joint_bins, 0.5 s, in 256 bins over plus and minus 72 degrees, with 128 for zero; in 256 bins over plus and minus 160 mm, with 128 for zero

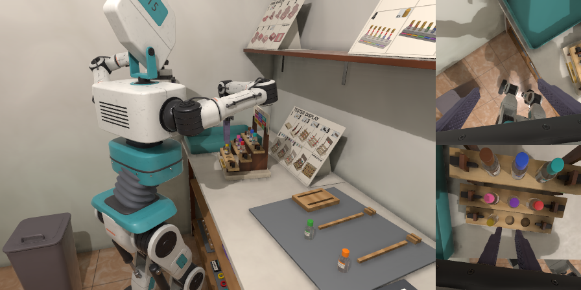R joints 100 22 -98 92 -81 85 -67, 469 -66 951, 1 0 -100, -69 -72 -1, 30. L joints 129 60 -98 116 -61 105 -91, 351 266 1116, 0 0 -100, 51 -86 0, 128. Torso joints 359. Base. Camera -528 -825 1407, 72 59 -36, 63 -78 -1

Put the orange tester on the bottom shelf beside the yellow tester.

134 165 127 173 128 129 142 79 128 128 128 128 128 128 128 255 129 128 128 128
